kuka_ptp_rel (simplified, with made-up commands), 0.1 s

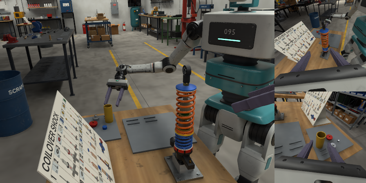R joints -5 41 34 66 -89 78 -84, 433 -533 820, 66 49 -57, 59 -81 -1, 64. L joints 56 73 -42 95 -49 81 -64, 450 256 1110, 8 -82 -57, -99 -10 0, 88. Torso joints 401. Base. Camera 984 512 1357, -54 -76 -37, -81 59 -4

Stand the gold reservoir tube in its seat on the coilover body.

R: PTP_REL {A1 1.24, A2 -0.58, A3 -1.44, A4 -0.83, A5 -0.59, A6 -0.98, A7 -0.38}
L: PTP_REL {A1 0.03, A2 -0.08, A3 -0.02, A4 -0.09, A5 -0.04, A6 0.04, A7 0.01}
